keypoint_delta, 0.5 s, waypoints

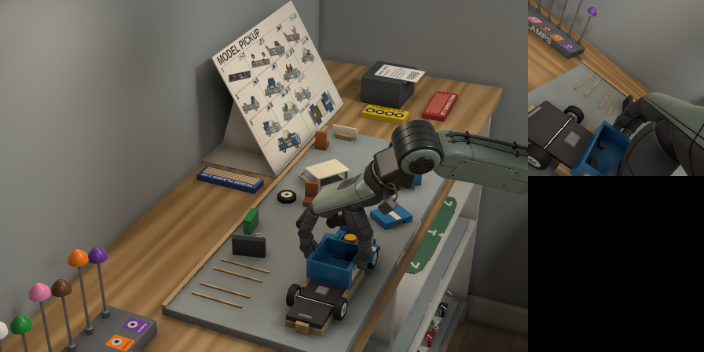R 113 855 1211, 0 100 1, -90 0 44, 75, tips 20 8 149, 30 102 150, 8 102 150, -13 52 67. Camera 937, -1 50 87, 100 2 0

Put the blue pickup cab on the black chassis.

R500501500504500498495500503t500497500i500503500m500502500r500500500
